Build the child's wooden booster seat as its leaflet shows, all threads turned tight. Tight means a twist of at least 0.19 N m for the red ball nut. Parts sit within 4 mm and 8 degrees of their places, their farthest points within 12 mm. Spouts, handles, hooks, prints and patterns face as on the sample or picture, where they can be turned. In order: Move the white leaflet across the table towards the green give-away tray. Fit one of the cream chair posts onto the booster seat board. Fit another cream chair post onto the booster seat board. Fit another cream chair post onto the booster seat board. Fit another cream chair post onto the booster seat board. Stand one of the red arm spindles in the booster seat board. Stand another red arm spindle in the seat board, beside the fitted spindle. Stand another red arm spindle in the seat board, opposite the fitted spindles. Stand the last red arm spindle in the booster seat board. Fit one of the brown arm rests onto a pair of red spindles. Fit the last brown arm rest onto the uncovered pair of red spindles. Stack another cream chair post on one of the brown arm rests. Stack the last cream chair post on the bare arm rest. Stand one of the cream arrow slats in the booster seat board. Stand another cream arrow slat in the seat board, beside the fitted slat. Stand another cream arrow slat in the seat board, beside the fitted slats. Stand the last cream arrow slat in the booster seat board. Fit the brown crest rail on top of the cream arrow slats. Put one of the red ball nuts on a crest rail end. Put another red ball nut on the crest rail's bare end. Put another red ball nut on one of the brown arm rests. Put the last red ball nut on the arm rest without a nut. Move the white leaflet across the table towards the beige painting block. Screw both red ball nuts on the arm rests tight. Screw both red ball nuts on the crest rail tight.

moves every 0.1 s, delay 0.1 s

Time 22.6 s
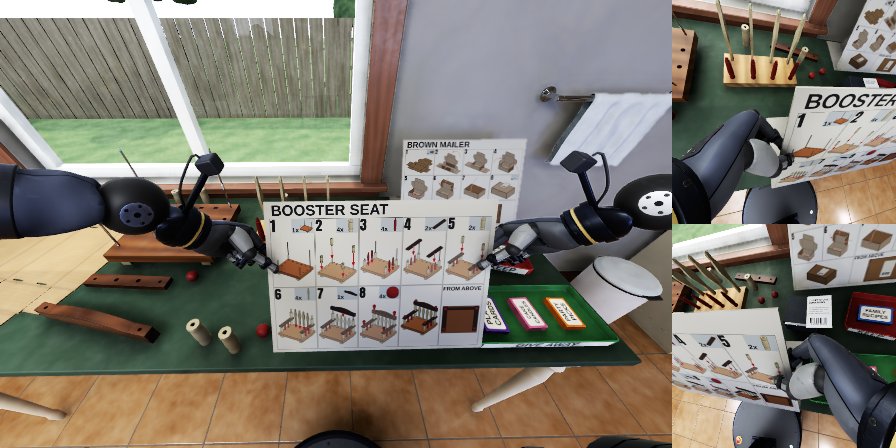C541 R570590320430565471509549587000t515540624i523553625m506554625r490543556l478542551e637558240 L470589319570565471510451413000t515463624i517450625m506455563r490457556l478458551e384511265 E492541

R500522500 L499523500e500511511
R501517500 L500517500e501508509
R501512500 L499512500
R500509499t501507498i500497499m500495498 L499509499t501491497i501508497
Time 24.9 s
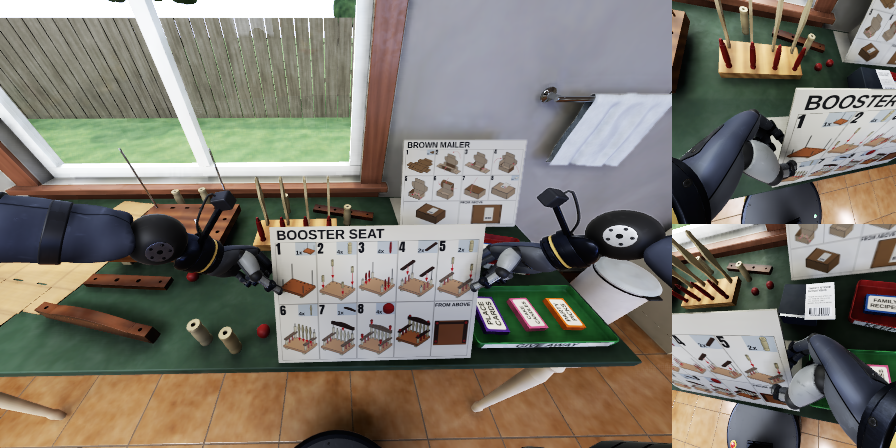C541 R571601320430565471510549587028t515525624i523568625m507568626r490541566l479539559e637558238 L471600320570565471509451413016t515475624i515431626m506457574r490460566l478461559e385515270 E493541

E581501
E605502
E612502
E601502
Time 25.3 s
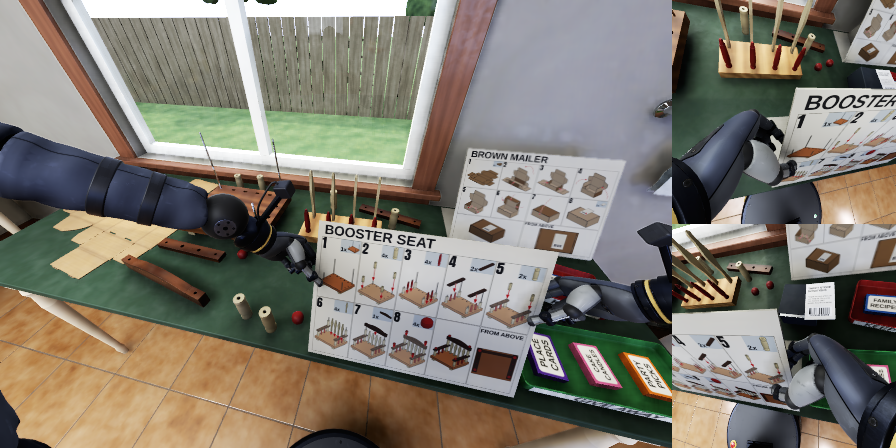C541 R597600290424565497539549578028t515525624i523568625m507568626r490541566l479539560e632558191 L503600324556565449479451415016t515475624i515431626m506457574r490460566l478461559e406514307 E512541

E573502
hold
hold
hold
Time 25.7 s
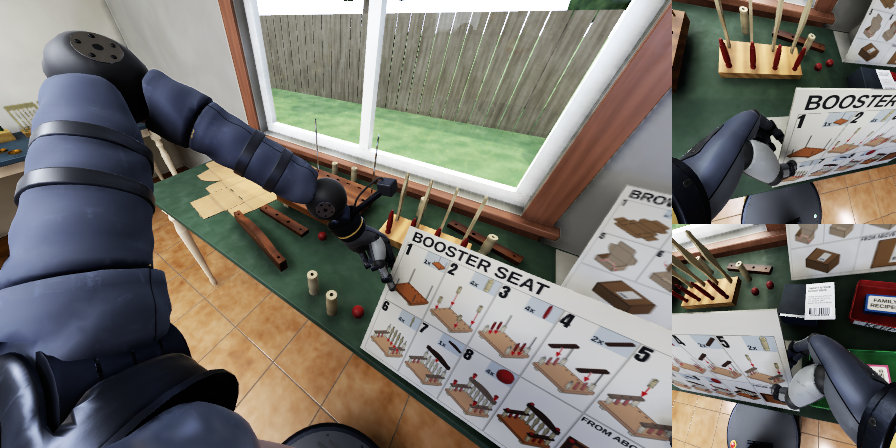C542 R611600258427565520561549563028t515525624i523568625m507568626r490541566l479539560e614558153 L532600318538565434455451425016t515475624i515431626m506457574r490460566l478461559e434514331 E530542

hold
hold
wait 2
R506495498 L496493507
R512489496 L491486515t500504500i500496500
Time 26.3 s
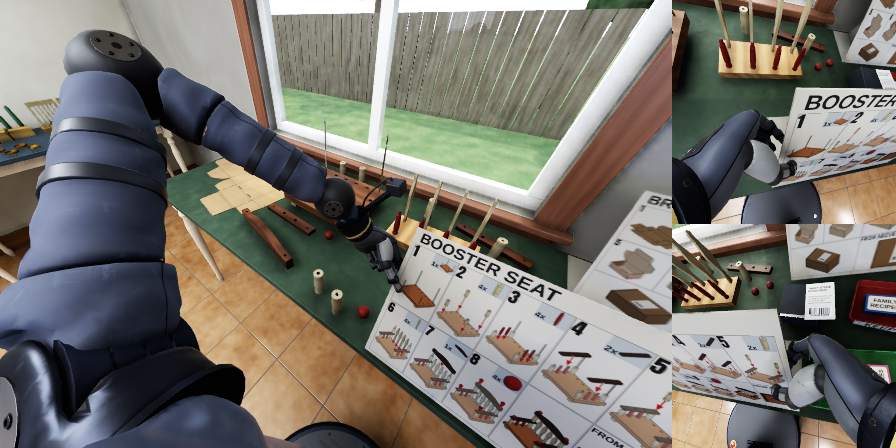C542 R612600256427565521561549562028t515525624i523568625m507568626r490541566l479539560e613558152 L532600318537565434454451426016t515475624i515431626m506457574r490460566l478461559e433515332 E531542

R518482494 L482482524502499500500t500506500i500494500
R522477491 L474481530504498501500i500495500
R523476486 L467485533507498501500
R521478484 L461491533509497502500
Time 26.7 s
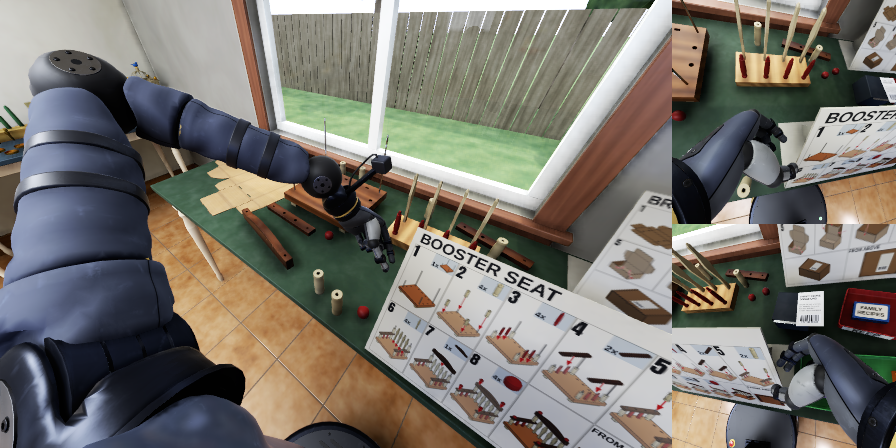C542 R619593253427565521561549562028t515525624i523568625m507568626r490541566l479539560e613558151 L525593328538567437455453424024t515480624i515426626m506456574r490460566l478461559e422519330 E531542

R515483486 L457493532510497502500
R509489491 L455494530510497501500
R504495496 L453496527509498501500
R501499499 L451497524508499500500
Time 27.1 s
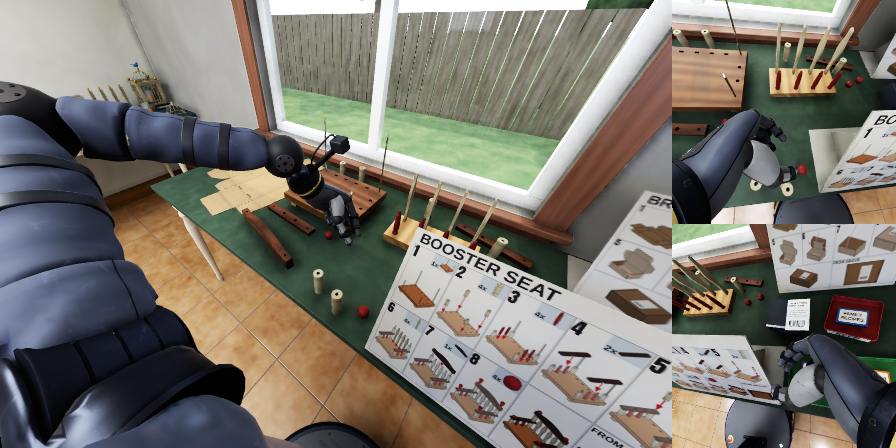C542 R626585248427565521561549562028t515525624i523568625m507568626r490541566l479539560e612558150 L504589344540577450460466415025t515481624i515426626m506456574r490460566l478461559e398530319 E531542

L450502518507501498500
L452508511507503497500
L464516502506508495500e481582474
L478522494506514493500
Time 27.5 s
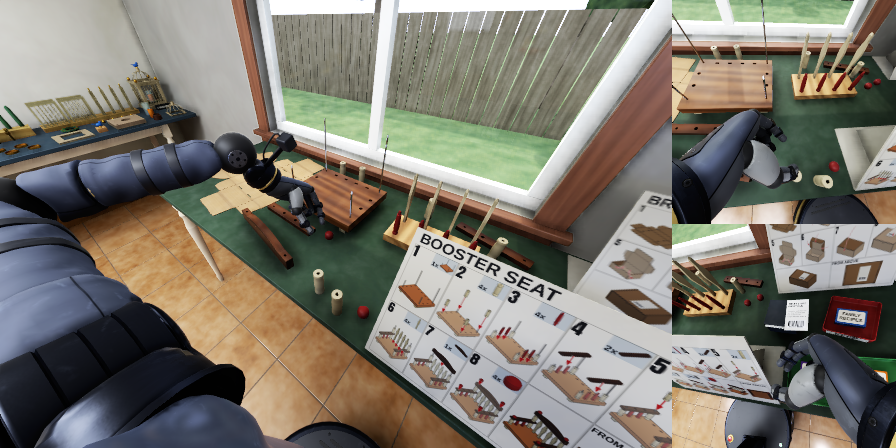C542 R627585247427565521561549562028t515525624i523568625m507568626r490541566l479539560e613558150 L484591351542580457456477413025t515481624i515426626m506456574r490460566l478461559e385563307 E531542

R501500500 L493522489505517494500
L506518487505518495500
L513515486505518495500
L517513486505517496500
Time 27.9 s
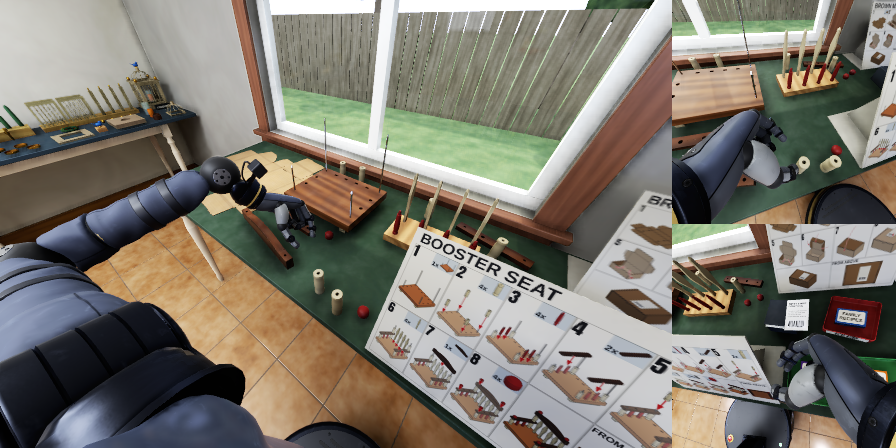C542 R626585247427565521561549562028t515525624i523568625m507568626r490541566l479539560e612558150 L481599347539580454437486424025t515481624i515426626m506456574r490460566l478461559e384572303 E531542

L516510488504515497500
L513507490504513498500e505479513
L511505491504511498500e506500509
L513505491504512498500
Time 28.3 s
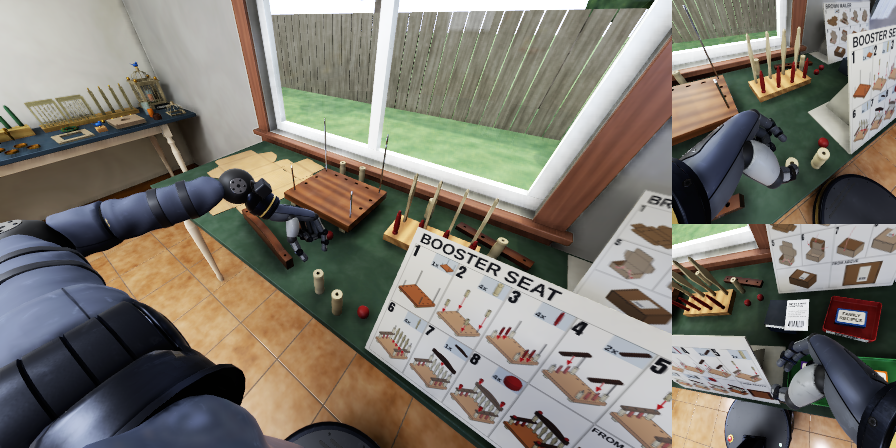C542 R626585247427565521561549562028t515525624i523568625m507568626r490541566l479539560e612558150 L488605341530582451419495442025t515481624i515426626m506456574r490460566l478461559e386565309 E531542

L516507489505515499500
L517506488507517499500
L516505488508518499500
L514504489508518500500
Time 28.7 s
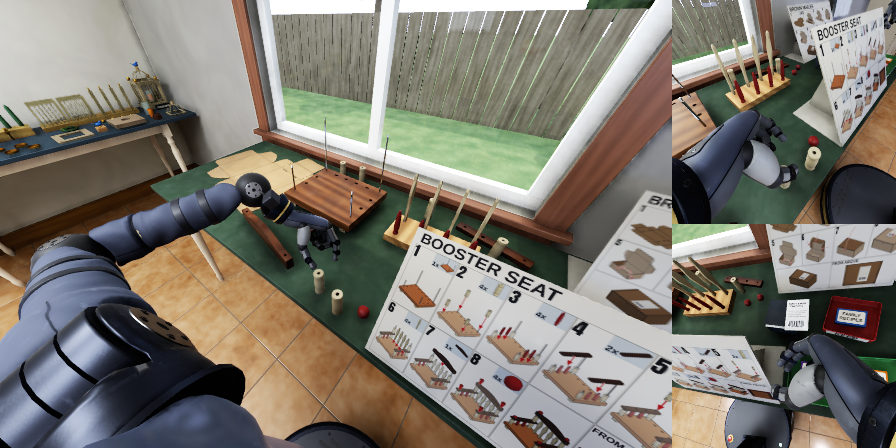C542 R626585247427565521561549562028t515525624i523568625m507568626r490541566l479539560e612558150 L494607337522585451409500460025t515481624i515426626m506456574r490460566l478461559e392578312 E531542

L512504490508517501500
L510504491508516501500
L508506491507515502500
L506510491505511501500
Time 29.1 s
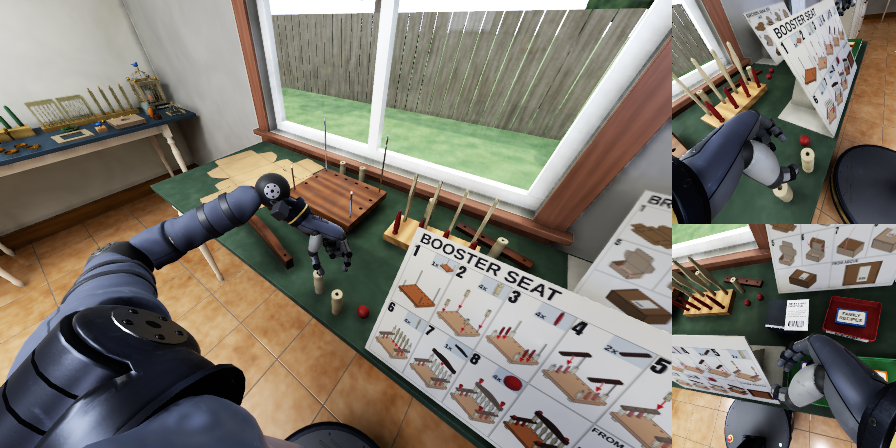C542 R626585247427565521561549562028t515525624i523568625m507568626r490541566l479539560e612558150 L499609332507591459401503488025t515481624i515425626m506456574r490460566l478461559e403588319 E531542

L504514492503506500500
L501512494
hold
hold
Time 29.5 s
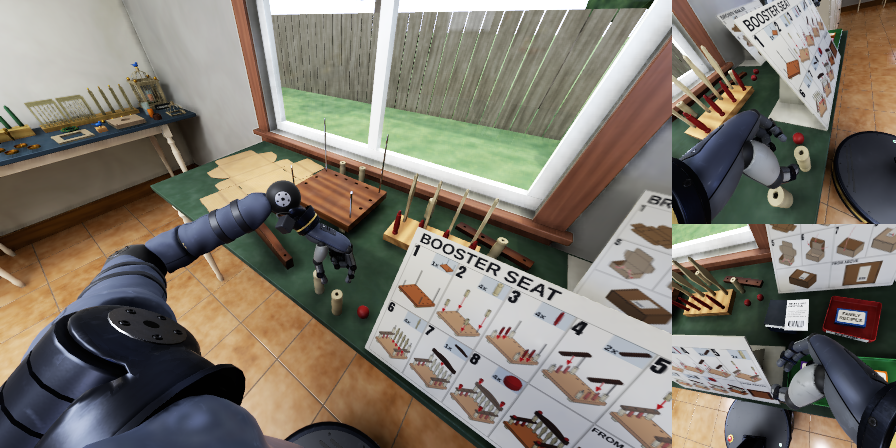C542 R626585247427565521561549562028t515525624i523568625m507568626r490541566l479539560e612558150 L500614329503593462400502497025t515481624i515425626m506456574r490460566l478461559e404590319 E531542

L500508497
L500517493
L500522491
L500524491
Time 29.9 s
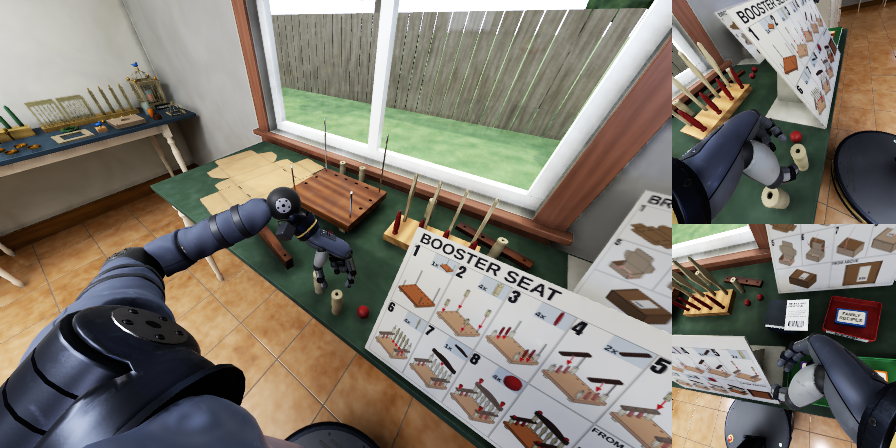C542 R626585247427565521561549562028t515525624i523568625m507568626r490541566l479539560e612558150 L500618328504592462400502497025t515481624i515425626m506456574r490460566l478461559e403591317 E531542

L500522491
L500517493
L500509496
hold
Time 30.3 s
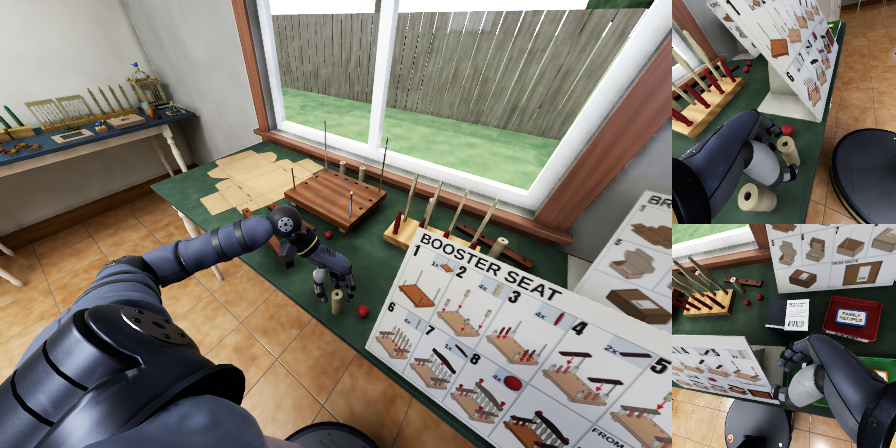C542 R626585247427565521561549562028t515525624i523568625m507568626r490541566l479539560e612558150 L500627324504592462400502496025t515481624i515425626m506456574r490460566l478461559e402593314 E531542

hold
Lt500495500i500505500
Li500506500
Lt500495500
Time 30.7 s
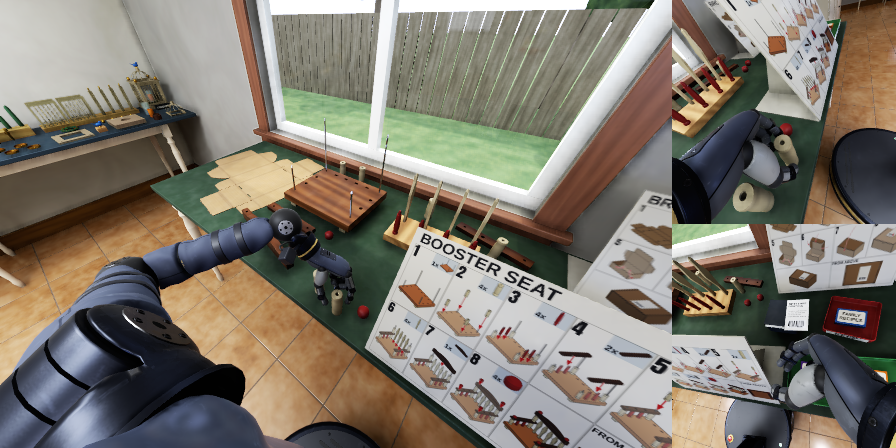C542 R626585247427565521561549562028t515525624i523568625m507568626r490541566l479539560e612558150 L500628324504592462400502496022t515479624i515428626m506456574r490460566l478461559e401594314 E531542

Lt500496500i500506500
Lt500496500i500506500
Li500506500
Lt500496500i500506500
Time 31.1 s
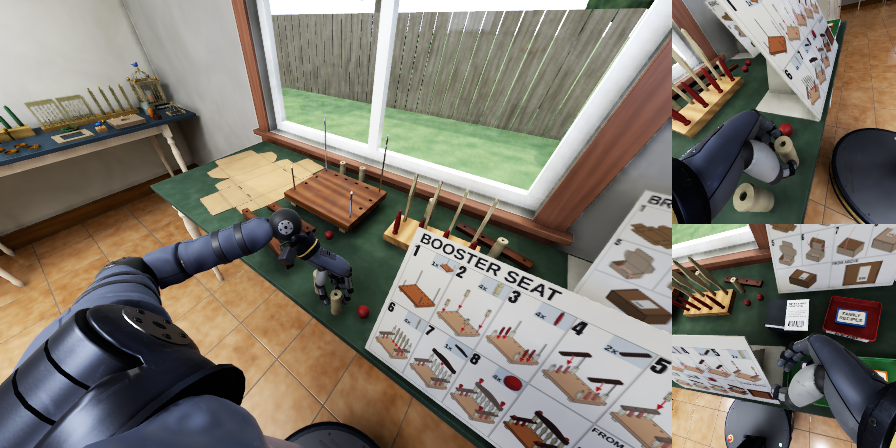C542 R626585247427565521561549562028t515525624i523568625m507568626r490541566l479539560e612558150 L500628324504593462400502496014t515474624i515434626m506456574r490460566l478461559e401594314 E531542

Lt500496499i500506498
Lt501488497i502512496m500500498r500500497l501500498
Lt502481494i503518493m500500497
Lt502479494i503518494r500500497l501499497
Li503519493m500500497r500500497
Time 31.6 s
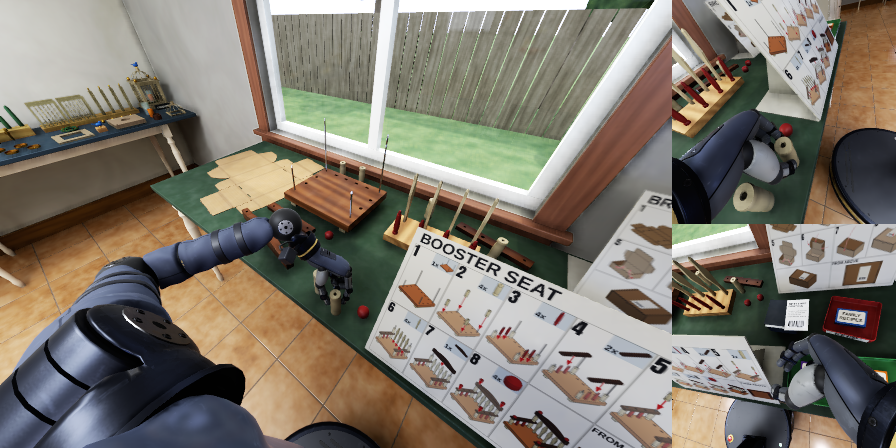C542 R626585247427565521561549562028t515525624i523568625m507568626r490541566l479539560e612558150 L500628324504593462400502496012t515473624i515437625m506456572r490460564l479461558e401594314 E531542

Lm500500497r500500497l501500498
Lm500500497r500500497l500500498
Lm500500497r500500497l500500498
L500498500
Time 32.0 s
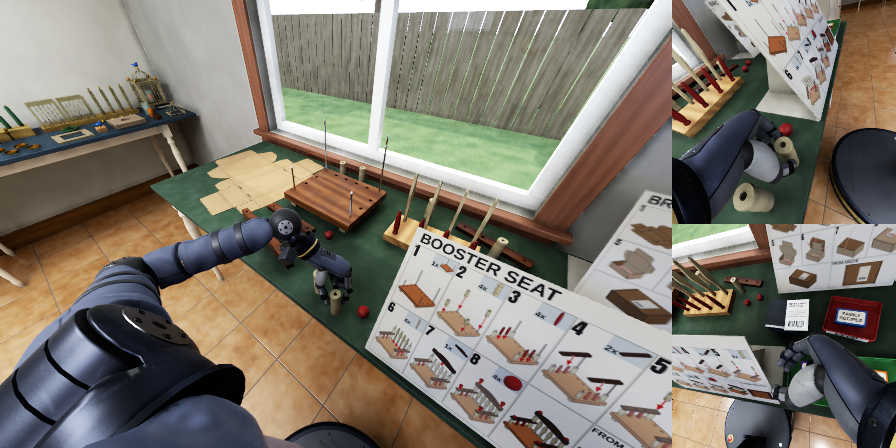C542 R626585247427565521561549562028t515525624i523568625m507568626r490541566l479539560e612558150 L500628324504593462400502496011t515473624i515437625m507456568r490460560l479460555e401594314 E531542

L500490500m500500497r500499497l500499498
L500480500
L500468500500499501500m500500497l500499498
L500458500500497501500
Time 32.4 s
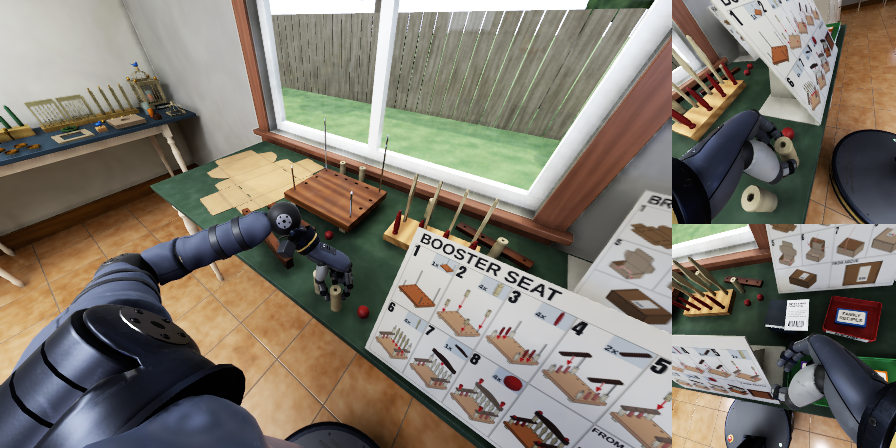C542 R626585247427565521561549562028t515525624i523568625m507568626r490541566l479539560e612558150 L500622324504593462400502496011t515473624i515437625m507456565r490459557l479459553e401592315 E531542

L501453504500496500500m500499498r499499499l500499499
L502454510500495500500
L504462525500494500500
L506473539500494500500r500498499
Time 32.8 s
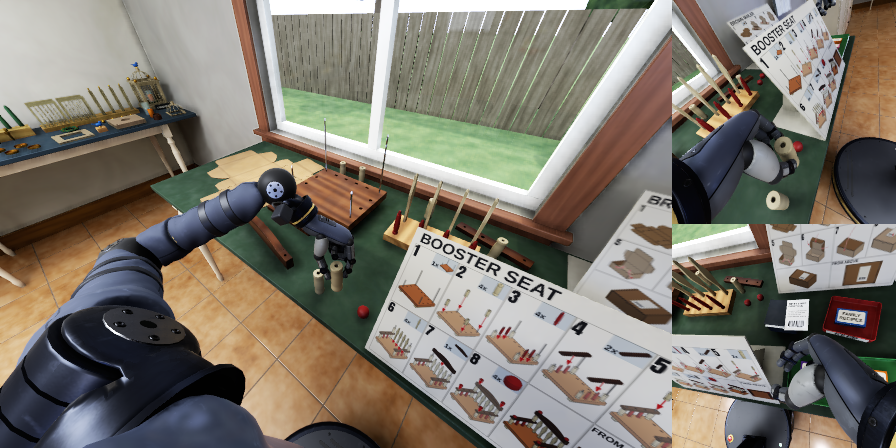C542 R626585247427565521561549562028t515525624i523568625m507568626r490541566l479539560e612558150 L501600330506593463401502488012t515473624i515437625m507455563r490458556l478458551e405586322 E531542

L507482546500494501500
L508486548500494501500
L508487548500495500500
L508487548500495500500
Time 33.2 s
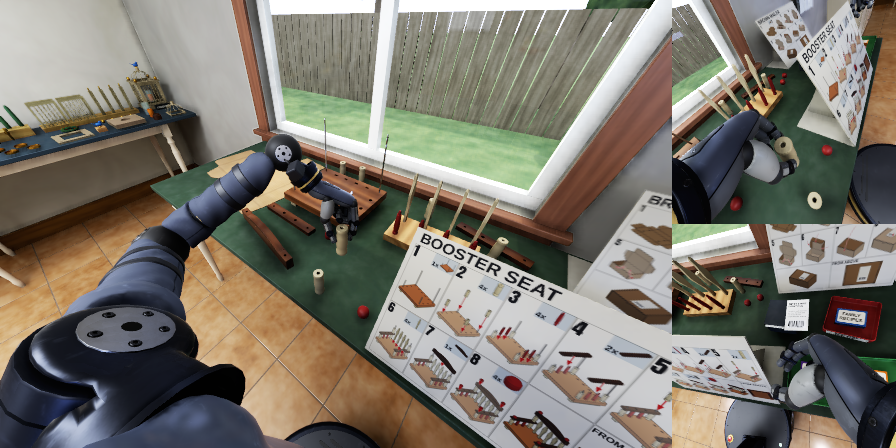C542 R626585247427565521561549562028t515525624i523568625m507568626r490541566l479539560e612558150 L505593350509593463402501479012t515473624i515437625m507455563r490457556l478458551e416586330 E531542

L508487548501494500500
L508487549501494500500
L508487548501495500500
L508487548501495500500
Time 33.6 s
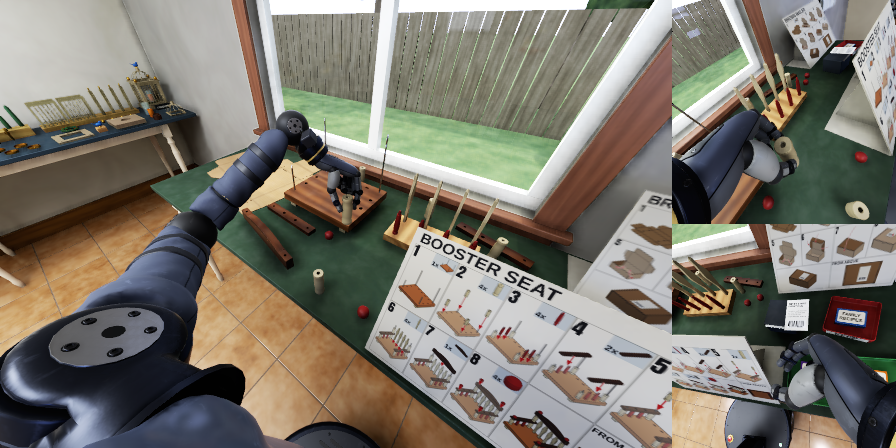C542 R626585247427565521561549562028t515525624i523568625m507568626r490541566l479539560e612558150 L508588369511593464404501472012t515473624i515437625m507455563r490457556l478458551e426583335 E531542

L508487549501494501500
L507488548501494501500
L507491546501494500500
L506496541501495500500
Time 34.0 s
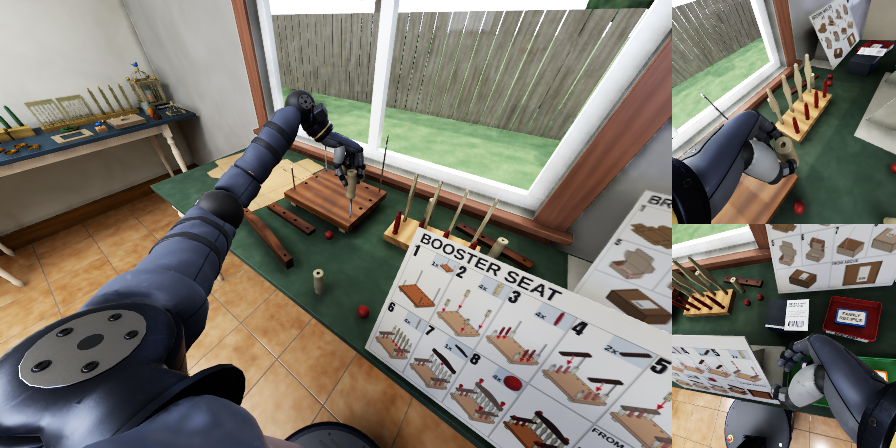C542 R626585247427565521561549562028t515525624i523568625m507568626r490541566l479539560e612558150 L512582390514593465406500465012t515473624i515437625m507455563r490457556l478458551e440574342 E531542

L504505526
L502512512
L500510504501499500500
L499504501501499500500
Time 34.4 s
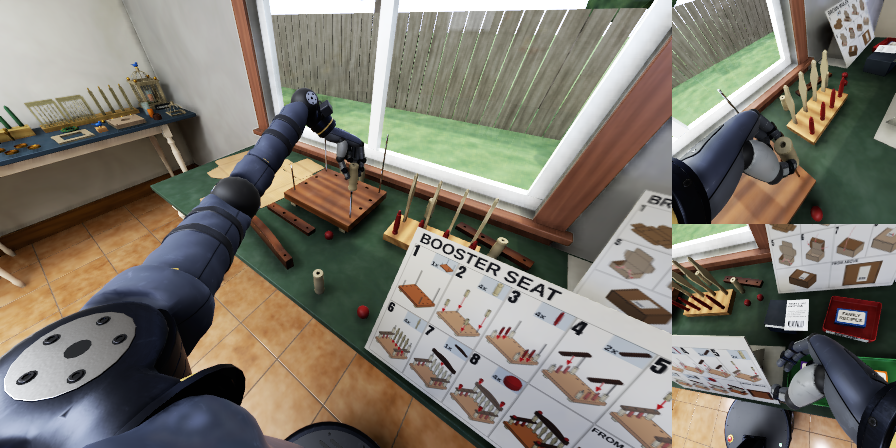C542 R626585247427565521561549562028t515525624i523568625m507568626r490541566l479539560e612558150 L514585400515593466408500462012t515473624i515437625m507455563r490457556l478458551e450568344 E531542

hold
Lt501479493
hold
L498501500
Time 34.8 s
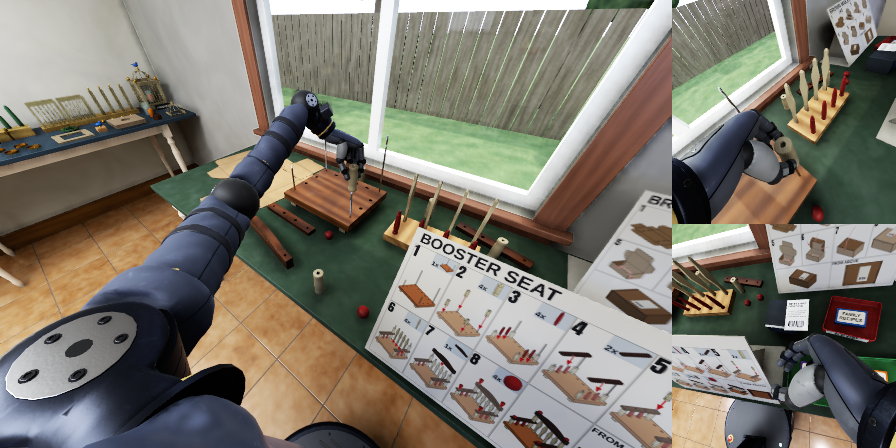C542 R626585247427565521561549562028t515525624i523568625m507568626r490541566l479539560e612558150 L513585400515593466408501461011t515472624i515437625m507455563r490457556l478458551e449569344 E531542

L497501501
hold
L500500500
hold
hold
